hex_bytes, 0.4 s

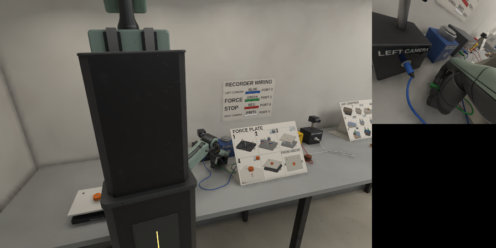R 169 659 1023, -7 100 7, 72 0 69, 3, tips 23 40 126, 24 72 129, 8 52 84, -13 48 75. Base. Camera 1480, -1 34 94, 100 3 0

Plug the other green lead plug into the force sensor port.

7A28207AA81C80769DE478067FB80C8088047FD80180C809800800800800800800
